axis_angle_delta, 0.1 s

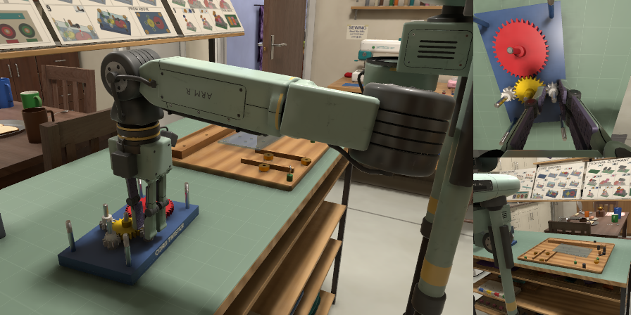R 553 385 58, 1 0 -100, -100 -1 -1, 24. Base. Camera 166 795 384, 43 -83 -36, -88 -47 0

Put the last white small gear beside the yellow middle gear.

position: 0.0 0.0 1.3; rotation: -0.50 -0.42 -0.76 0.1
